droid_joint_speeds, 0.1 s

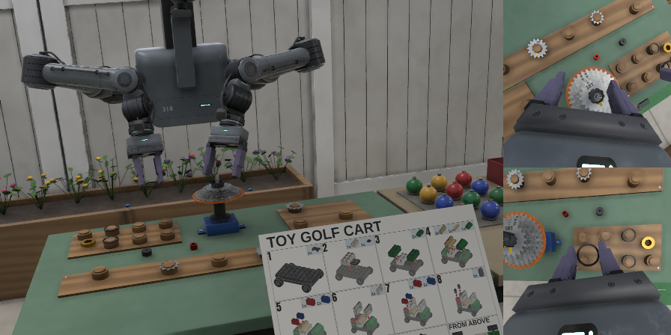R joints 111 39 -107 111 -69 -12 -27, 557 -162 155, 47 6 -88, 14 -99 0, 42. L joints 105 25 -102 90 -56 -1 -62, 621 24 174, 41 -33 -85, -64 -77 -1, 80. Torso joints 340. Base. Camera 1991 -169 581, -94 19 -28, 21 97 -6

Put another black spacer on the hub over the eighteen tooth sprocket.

[0.03, -0.64, 0.20, -0.48, -0.10, 0.25, -0.05, 0.66, -0.08, 0.01, 0.01, -0.43, 0.18, -0.16, -0.01, 0.15, 0.000, 0.000, 0.000, 0.00]
